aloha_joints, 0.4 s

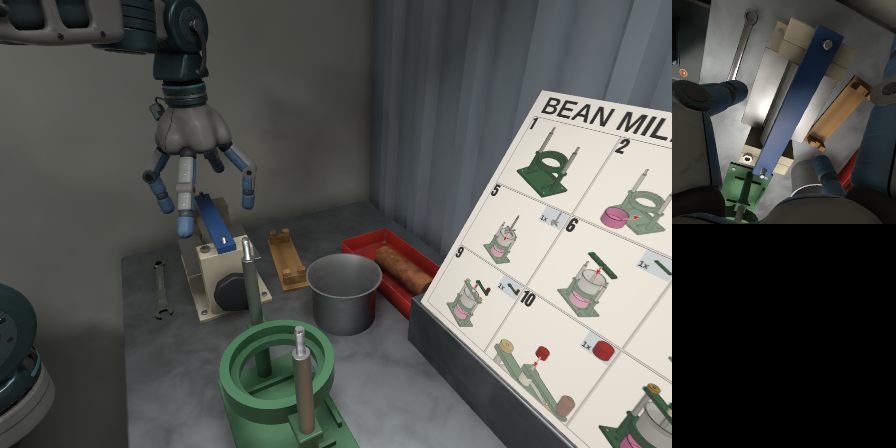R joints 38 -71 6 95 0 79 60, 485 90 157, 0 0 -100, 89 -45 0, 110, tips 0 -63 158, 124 0 138, 0 66 158, -124 0 138. Torso joints 519. Base. Camera 366 -527 431, 45 75 -48, 85 -52 -2
[0.660, -1.238, 0.102, 1.659, -0.001, 1.377, 1.048, 0.69, 0.000, -0.063, 0.158, 0.124, 0.000, 0.138, 0.000, 0.066, 0.158, -0.124, 0.000, 0.138, 0.519, 0.000, 0.000, 0.000]

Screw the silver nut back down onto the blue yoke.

[0.684, -1.256, 0.088, 1.680, 0.020, 1.376, 0.775, 0.48, 0.000, -0.044, 0.153, 0.124, 0.000, 0.138, 0.000, 0.049, 0.158, -0.124, 0.000, 0.138, 0.519, 0.000, 0.000, 0.000]
